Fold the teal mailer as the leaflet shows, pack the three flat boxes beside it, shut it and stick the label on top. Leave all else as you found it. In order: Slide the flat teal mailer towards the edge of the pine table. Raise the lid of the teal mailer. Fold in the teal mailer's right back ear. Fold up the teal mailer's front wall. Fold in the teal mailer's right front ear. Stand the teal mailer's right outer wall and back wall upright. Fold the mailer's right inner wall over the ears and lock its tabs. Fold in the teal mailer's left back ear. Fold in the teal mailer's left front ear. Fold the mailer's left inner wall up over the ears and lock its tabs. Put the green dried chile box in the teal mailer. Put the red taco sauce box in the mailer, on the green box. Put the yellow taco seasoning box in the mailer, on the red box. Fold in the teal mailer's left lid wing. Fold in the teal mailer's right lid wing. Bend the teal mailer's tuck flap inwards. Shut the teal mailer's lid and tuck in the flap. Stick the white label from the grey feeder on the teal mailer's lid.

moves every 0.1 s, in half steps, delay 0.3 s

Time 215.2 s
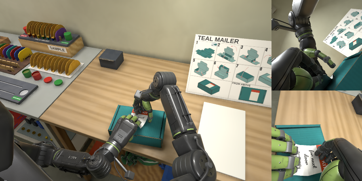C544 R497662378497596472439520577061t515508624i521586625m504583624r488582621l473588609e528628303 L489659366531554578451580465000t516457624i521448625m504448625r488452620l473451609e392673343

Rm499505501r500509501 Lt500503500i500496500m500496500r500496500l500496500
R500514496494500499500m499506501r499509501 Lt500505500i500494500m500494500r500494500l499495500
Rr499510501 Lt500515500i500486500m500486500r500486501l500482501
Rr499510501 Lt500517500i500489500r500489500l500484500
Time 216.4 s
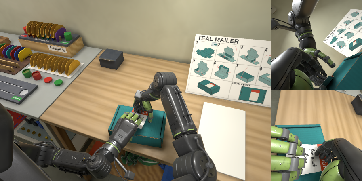C544 R497662378497596472439520577063t515508624i521586625m504586625r488585622l473588609e529628303 L490659366531554578451580465032t515481623i521433625m504433625r487433622l472431609e392673343

L480492453493500501500
L476486453486498501500
L476486478480498494500
L474490511475496484500
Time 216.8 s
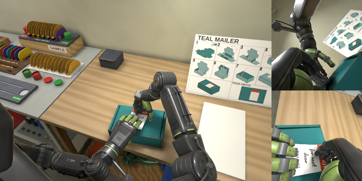C544 R497662378497596472439520577063t515508624i521586625m504586625r487586622l473588609e529628303 L488659362531554578451580464026t515474624i521433625m504433625r487433622l472431609e391674340

L472490530472494480500
L472490535471492478500e479496509
Rr500509500 L473492533471492478500
L472494535471494478500
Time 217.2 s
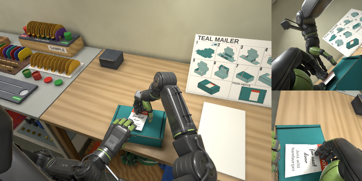C544 R497662378497596472439520577063t515508624i521586625m504586625r487587622l473588609e529628303 L483657357533563570456576453025t515474624i521433625m504433625r487433622l472431609e389676335

L474500540472500480500
L476504548471504482500
Rm500503501r500508500 L479510555470510484500
L483514557471514487500
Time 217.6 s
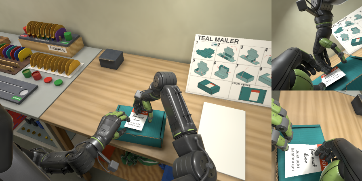C544 R497662378497596472439520577063t515508624i521586625m504586625r487587622l473588609e529628303 L477655364541571557471570435025t515474624i521433625m504433625r487433622l472431609e384675336

L488518543478512490500e441464538
L490522527486508492500
L496528512
L498528504
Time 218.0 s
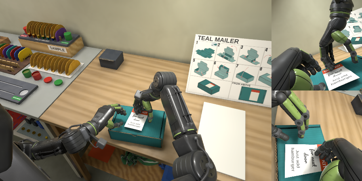C544 R497662378497596472439520577063t515508624i521586625m504586625r488587622l473588609e529628303 L473658374553576538473557422025t515474624i521433625m504433625r487433622l472431609e372669344

L501518498
Rm499504501r499508500
hold
Lt499504501
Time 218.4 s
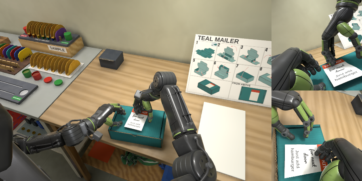C544 R497662378497596472439520577063t515508624i521586625m504586625r488586621l473588609e529628303 L472663378558576531472553420023t515472624i521433625m504433625r487433622l472431609e365666345

R500514496r499508501 Lt498505501
R499512488 L502508501
R497508480 L502512501t498506502
R490510467m501502501 Lt498507502
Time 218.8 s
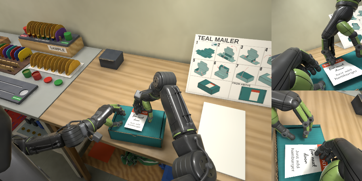C544 R497662378497596472439520577063t515508624i521586625m504586625r487587621l473588609e529628303 L472663377557576531473553420022t516470623i521433625m504433625r487433622l472431609e365666345

R485512456r502503500 Lt497508502
R486512449m501499500r502500500 Lt496510502
R487512448m500498500r502498500 Lt495511502
R487512448m500498500r501496500 Lt495512502
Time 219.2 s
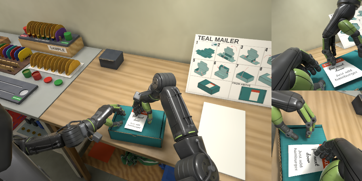C544 R496661375497596473440520577064t515508624i521586625m503589626r485592622l473588609e530630301 L472664378558576531473553420020t517468624i521433625m504433625r487433622l472431609e365666345

R487512448m501498500r501496500e517514473 Lt494513502
R488510450m501498500r501495501 Lt494514502
R489508453r500495501 Lt494515502
R492508468m500499500r500495501 Lt494515502
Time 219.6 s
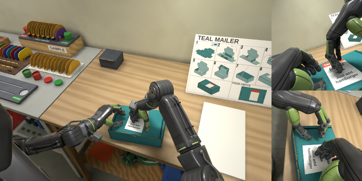C544 R493662365497596472439520577063t515508624i521586625m504587626r488592621l473588609e534634295 L472663378558576531473553420020t517469624i521433625m504433625r487433622l472431609e365666345

Lt493516502
Lt493517501
Lt493517501
Rr500497500 Lt493517501
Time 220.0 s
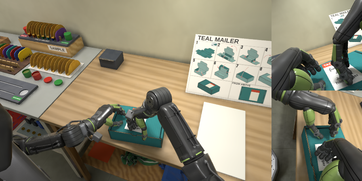C544 R490662357498596472439521577063t515508624i521586625m505585626r488587622l473588609e537637290 L472663378558575531473554420021t516469624i521433625m504433625r487433622l472431609e365666345

R506510501 Lt492518501
R510512510
R518512526m499501500 Lt492518501
R527510539m499503500r498500501 Lt492519501
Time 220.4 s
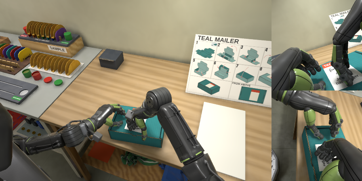C544 R490662358497596472439521576062t515508624i521586625m505585625r488586621l473588609e537637290 L472663378558575531473554420022t516471624i521433625m504433625r487433622l472431609e365666345

R532510547r498501501
R532510547m499505501r497503501 Lt492519501
R527510542 Lt492519502
R526510537m499506501r496507501 Lt492520502
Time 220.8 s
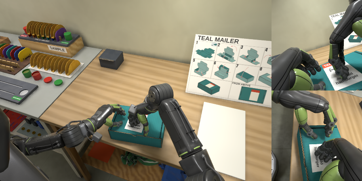C544 R493663364497596471438521576061t515508624i521586625m505583624r490581621l473588609e535635293 L472663378558575531473554420023t516472624i521433625m504433625r487433622l472431609e365666344

R527510535r496508501
R527510535m498507501r496510501
R520512522m498506502r497511501
Rr497511501
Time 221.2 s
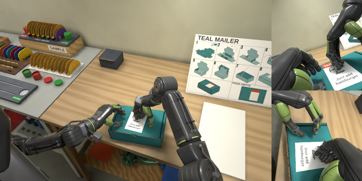C544 R497662372497596471438521576062t515508624i521586625m504584624r488580621l473588609e532631299 L472663378558575531473554420023t515472624i521433625m504433625r487433622l472431609e365666345

Rm499506502r498511501 Lt493521500
R506514501r498511500
Rr498511500 L502514501t493528499i500494500m500494500r500494500l500494500
L500494500t493542496i500482500m500482500r500485500l500482500
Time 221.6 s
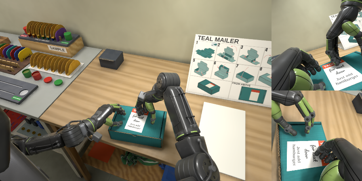C544 R499662376497596472438521576062t515508624i521586625m504585625r487583622l473588609e530629302 L472663378558575531473554420023t515472625i521433625m504433625r487433622l472431609e365666345

R504512500r499511500 L498470499t494545495i500483500m500484500l501485501
R507492499 L498444499t495538494i500489500m500489500r500488500e523492533
R511470497 L502428501t498522494l500497500e536490542
R522452480m499501500r500504500 L504432502t503492502
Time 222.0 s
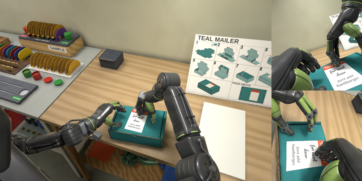C544 R500662376497596472439521576063t515508624i521586625m504586625r487585622l473588609e530629302 L472660378558575531473554420052t513488625i521421625m504421626r487423622l472418610e365666345

R532448463m501496499r501494500 L502464496t505481505
R525466466r502492500 Lt504481504
Rm501497499r501493500 Lt503486502
hold
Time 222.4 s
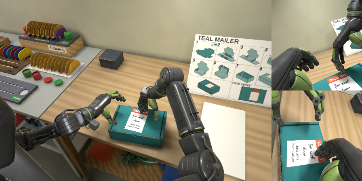C544 R503655374497595470439522576065t515508624i521586625m503590626r486595622l473588609e532626301 L472648379557576531472553420080t511510622i521415625m504415626r487414622l472412610e372664353

hold
hold
hold
R525478475t500490500i500510500m500510500r500510500l500507498 L481484526t500510500i500489500m500489500r500489500l500491497
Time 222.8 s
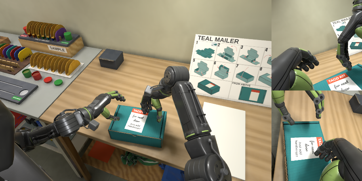C544 R505652371497595470439522576063t515508624i521586625m504586625r487587622l473588609e535625299 L472648378557576531472553420063t515493625i521415625m504415626r487414622l472412610e372664353

R550458454 L456472556
R560450448 L443462564
R558452447l500503499 L443462560e423426529
R560452448 L443462563
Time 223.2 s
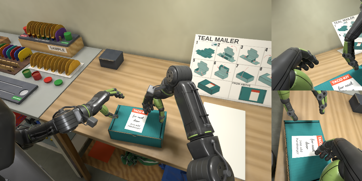C544 R509650368498595470439523576074t514503624i521592625m504591625r487592622l473593608e537625298 L470646383557576531472553420074t515498625i521408626m504408626r487408622l472407608e370663354

R560454448 L444464565
R560452448e534470462 L444464565
R555456453e536458458 L450466559
R535472469e523468474 L469476536
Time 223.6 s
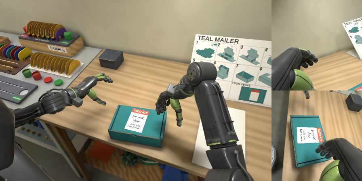C544 R522639357498595470439522576083t514498624i521596625m504596625r487596622l473596606e545622289 L457638397557576531472553420083t515502625i521404625m504404626r487403622l472403606e354647360

R512490486e507488490 L490490510
hold
hold
hold
